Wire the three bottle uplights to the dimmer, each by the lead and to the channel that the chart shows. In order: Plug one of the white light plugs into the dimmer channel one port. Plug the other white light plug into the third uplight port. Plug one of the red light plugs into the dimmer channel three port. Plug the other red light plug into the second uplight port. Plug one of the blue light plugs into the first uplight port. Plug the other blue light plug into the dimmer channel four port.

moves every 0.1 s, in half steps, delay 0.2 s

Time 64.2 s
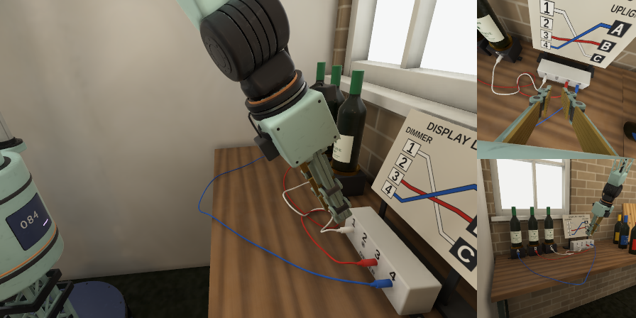C526 R537571351546588512526499404028e423405361

R460464581501484501500
R468470569503486500500
R477478550504488502500
R484488533
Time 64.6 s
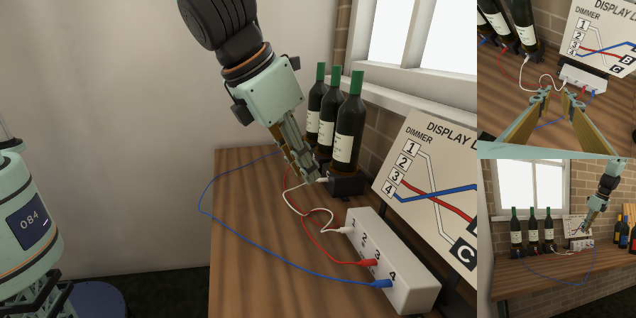C526 R528562369546588516537498407028e415396369

R492494518
hold
R500500500501498501500
hold
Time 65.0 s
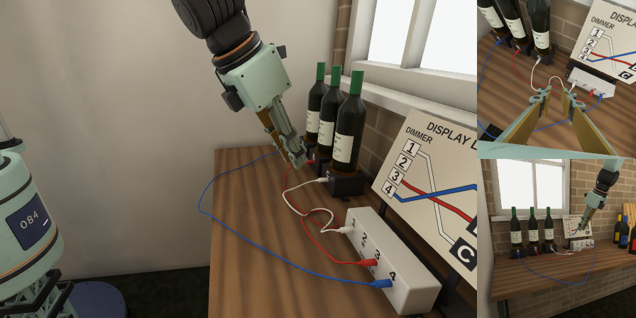C526 R525559375544588519540499408028e413395371

hold
hold
hold
hold
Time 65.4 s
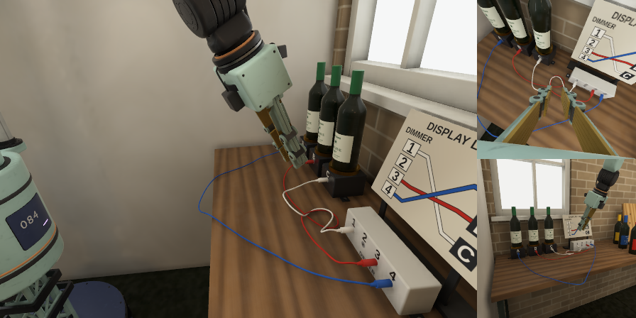C526 R525559375544588519541500409028e413395371

hold
hold
hold
hold
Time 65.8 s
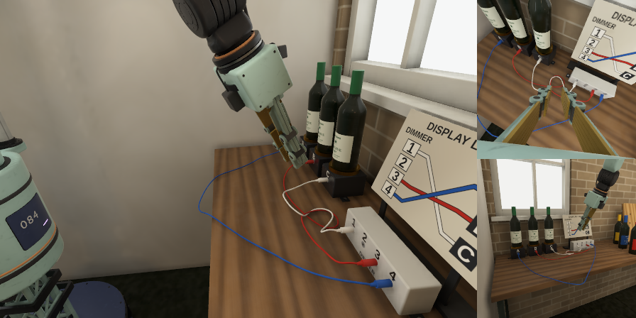C526 R525559375544588520541500409028e413395371

hold
hold
hold
hold
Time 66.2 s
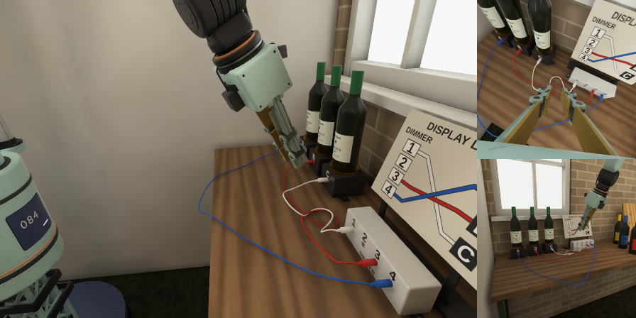C526 R525559375544588520541500409028e413395371

done
